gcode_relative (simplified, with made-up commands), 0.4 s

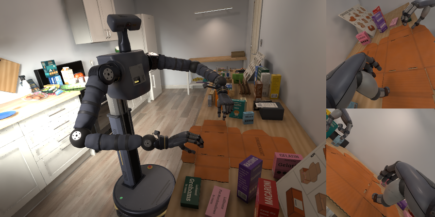R 567 -191 912, 67 34 -67, 54 40 74, 38, tips 15 20 125, 21 73 125, 4 73 125, -12 74 122, -27 76 109. L 597 116 935, -3 -25 -97, -61 77 -18, 31, tips 14 -15 124, 15 -79 125, 6 -43 74, -10 -40 66, -21 -39 60. Base. Camera 842 -834 1401, -52 77 -38, 85 52 -10

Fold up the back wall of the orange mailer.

T1 G91 G1 X-62.2 Y14.0 Z0.4 A12.7 B-5.7 C8.2 S38.0
T2 G91 G1 X-19.5 Y-12.5 Z15.4 A0.1 B7.7 C-10.4 S36.5
T2 M100 (thumb) 0.9 2.8 0.0
T2 M100 (index) 0.0 -3.0 0.0
